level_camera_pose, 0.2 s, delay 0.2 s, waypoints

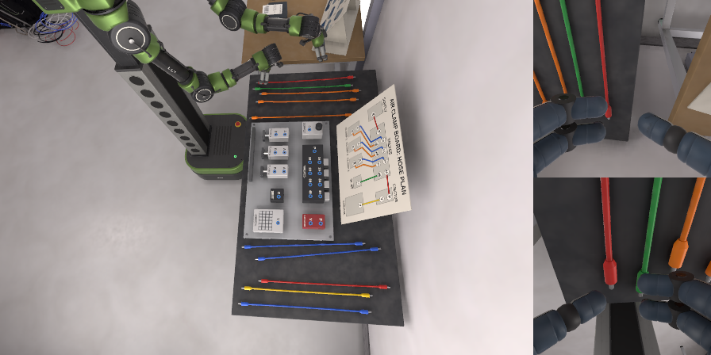R -154 1145 959, -29 95 -7, 7 -5 -100, 24, tips 0 -21 129, 12 20 131, -12 20 131. L 164 1069 1006, 34 93 -11, 10 8 99, 24, tips 0 21 130, 12 -20 131, -12 -20 131. Base. Camera 2014, -11 94 33, 99 11 0
R462786490471595493507495400024t500500500i500500500m500500500 L541767501534593489510508599024t500500500i500500500m500500500 B500500500

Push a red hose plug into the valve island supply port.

R460788491467594492509494401024i500500499m500500499 L543768502533594491512506599024
